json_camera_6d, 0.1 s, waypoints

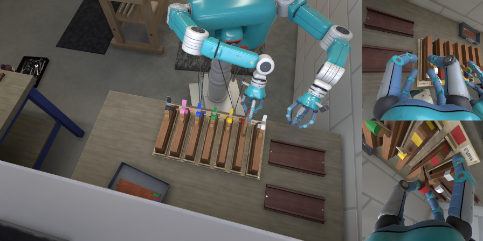R 299 -40 1042, -13 85 51, 97 23 -13, 5, tips 0 -9 122, 75 0 122, 0 9 122, -75 0 122. L 455 8 943, -37 83 42, -65 9 -76, 33, tips 0 23 123, 23 0 123, 0 -23 123, -23 0 123. Base. Camera 1126, -7 -43 -90
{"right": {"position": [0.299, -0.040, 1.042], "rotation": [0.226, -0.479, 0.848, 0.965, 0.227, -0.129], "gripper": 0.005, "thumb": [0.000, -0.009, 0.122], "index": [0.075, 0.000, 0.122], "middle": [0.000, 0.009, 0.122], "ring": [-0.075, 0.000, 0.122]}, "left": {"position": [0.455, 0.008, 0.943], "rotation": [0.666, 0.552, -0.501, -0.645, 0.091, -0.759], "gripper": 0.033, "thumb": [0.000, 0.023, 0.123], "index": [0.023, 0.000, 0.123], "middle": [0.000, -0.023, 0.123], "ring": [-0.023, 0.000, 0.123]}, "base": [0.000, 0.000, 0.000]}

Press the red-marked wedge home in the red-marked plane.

{"right": {"position": [0.294, 0.006, 1.067], "rotation": [0.254, -0.483, 0.838, 0.957, 0.249, -0.146], "gripper": 0.000, "thumb": [0.000, 0.021, 0.097], "index": [0.076, 0.000, 0.122], "middle": [0.000, -0.031, 0.075], "ring": [-0.076, 0.000, 0.122]}, "left": {"position": [0.455, 0.008, 0.943], "rotation": [0.666, 0.552, -0.501, -0.645, 0.090, -0.759], "gripper": 0.032, "thumb": [0.000, 0.023, 0.123], "index": [0.024, 0.000, 0.124], "middle": [0.000, -0.022, 0.123], "ring": [-0.023, 0.000, 0.122]}, "base": [0.000, 0.000, 0.000]}
